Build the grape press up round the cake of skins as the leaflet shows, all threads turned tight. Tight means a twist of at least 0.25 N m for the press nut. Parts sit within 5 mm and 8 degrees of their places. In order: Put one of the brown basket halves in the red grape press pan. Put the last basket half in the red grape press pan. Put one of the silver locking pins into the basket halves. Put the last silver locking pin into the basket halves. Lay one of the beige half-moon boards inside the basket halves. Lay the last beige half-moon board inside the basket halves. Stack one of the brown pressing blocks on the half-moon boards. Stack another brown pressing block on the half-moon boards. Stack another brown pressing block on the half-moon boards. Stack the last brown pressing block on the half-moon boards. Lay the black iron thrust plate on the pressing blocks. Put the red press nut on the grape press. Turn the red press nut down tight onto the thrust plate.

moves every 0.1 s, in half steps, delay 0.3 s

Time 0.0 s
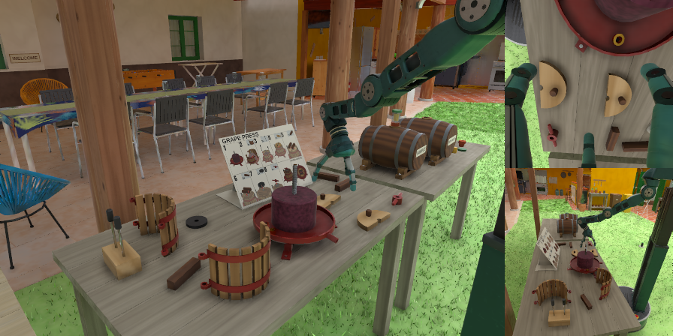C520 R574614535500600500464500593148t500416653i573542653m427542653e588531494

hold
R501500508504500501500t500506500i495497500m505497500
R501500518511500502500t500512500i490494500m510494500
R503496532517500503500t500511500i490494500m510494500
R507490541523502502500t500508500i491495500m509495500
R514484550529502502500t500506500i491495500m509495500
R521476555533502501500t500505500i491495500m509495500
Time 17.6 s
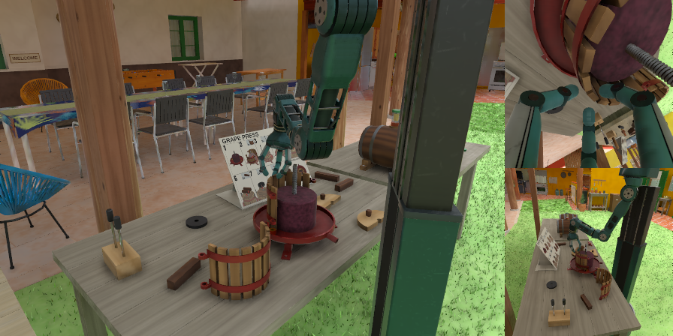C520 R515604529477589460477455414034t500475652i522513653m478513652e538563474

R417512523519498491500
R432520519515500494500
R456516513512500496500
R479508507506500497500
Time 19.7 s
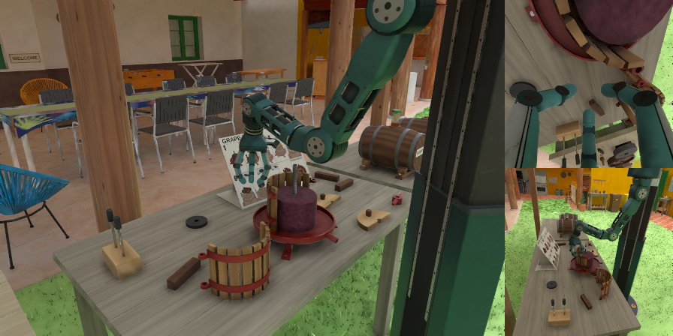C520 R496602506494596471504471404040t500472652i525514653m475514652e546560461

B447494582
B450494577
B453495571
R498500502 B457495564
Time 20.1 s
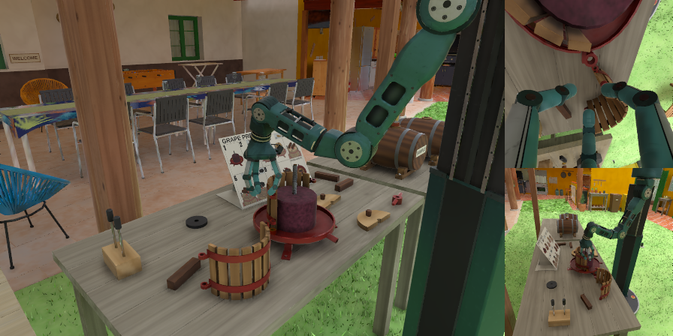C520 R504602483502596471528471408040t500472652i525514653m475514652e563560453

B462496556
B467497547
B473497537
R498502500 B480498528
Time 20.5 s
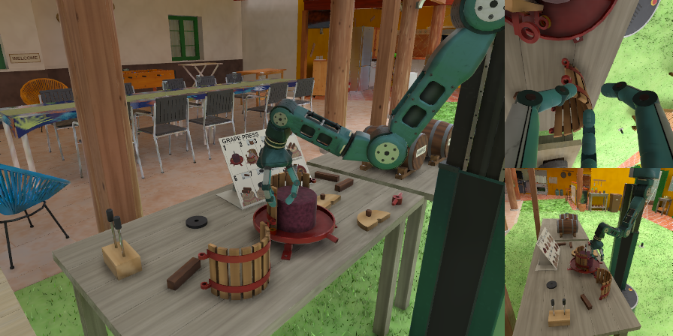C520 R515602466508596472548471417040t500472652i525514653m475514652e579560449

R498502500 B487498518
R498502502
R496502501
hold
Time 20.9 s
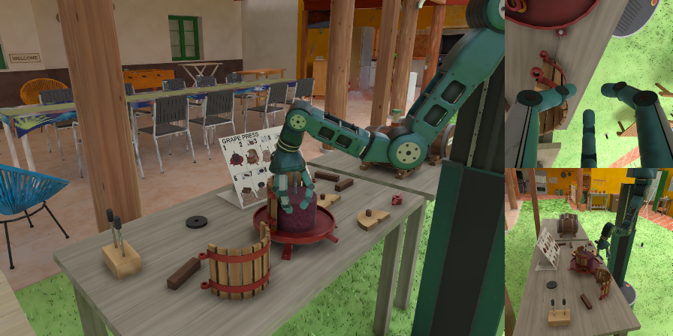C520 R523602459511596473558471423040t500472652i525514653m475514652e589560449

hold
hold
hold
hold
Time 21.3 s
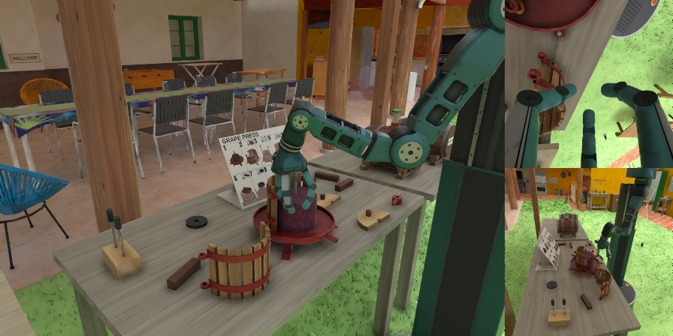C520 R524602459512596473558471424040t500472652i525514653m475514652e590560450

hold
hold
R486500486505500503500 B500500500
R473498470511498504500
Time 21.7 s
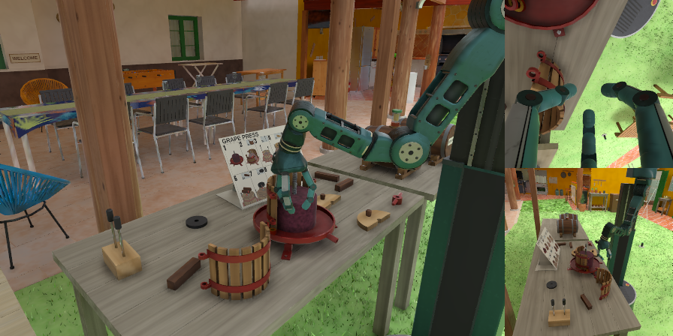C520 R524602459512596473558471424040t500472652i525514653m475514652e590560450

R453494449518498509500
R439494433522498513500
R426496418527498514500
R422498415528498514500
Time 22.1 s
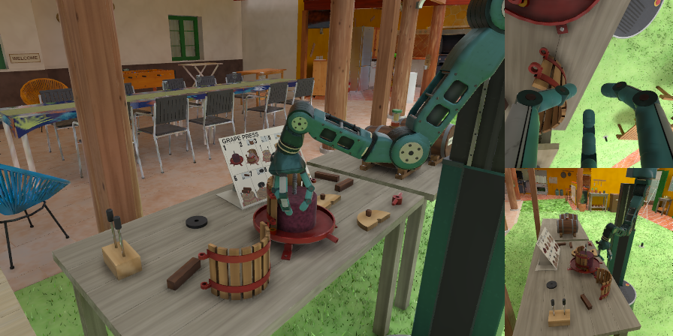C520 R521602456511597476559475423040t500472652i525514653m475514652e589559448

R429508424526498512500
R444522438520498511500
R466532465511498508500
R486532486
